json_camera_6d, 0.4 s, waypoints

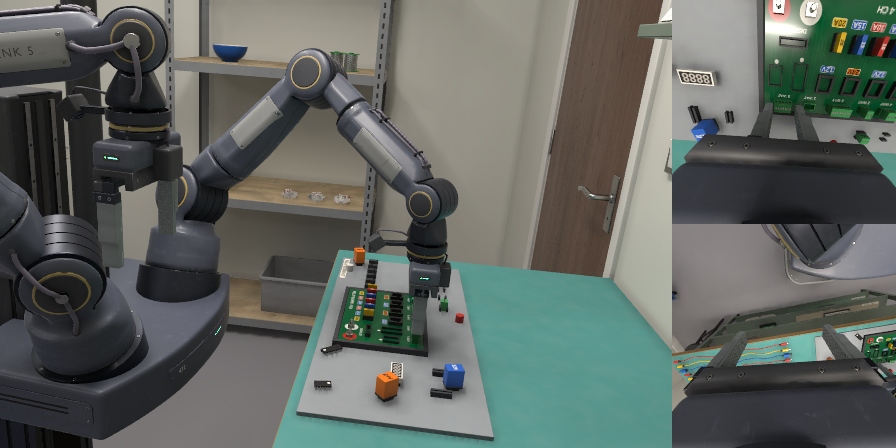R -226 18 701, -7 95 30, 22 -28 93, 110. L 144 173 1058, -7 95 30, 12 -29 95, 31. Base. Camera 526, 7 -95 -30
{"right": {"position": [-0.226, 0.018, 0.701], "rotation": [-0.973, -0.132, 0.189, 0.220, -0.280, 0.934], "gripper": 0.110}, "left": {"position": [0.144, 0.173, 1.058], "rotation": [-0.991, -0.098, 0.092, 0.117, -0.292, 0.949], "gripper": 0.031}, "base": [0.000, 0.000, 0.000]}

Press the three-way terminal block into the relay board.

{"right": {"position": [-0.227, 0.018, 0.702], "rotation": [-0.973, -0.131, 0.190, 0.220, -0.279, 0.935], "gripper": 0.110}, "left": {"position": [0.212, 0.128, 1.178], "rotation": [-0.987, -0.109, 0.117, 0.144, -0.288, 0.947], "gripper": 0.031}, "base": [0.000, 0.000, 0.000]}
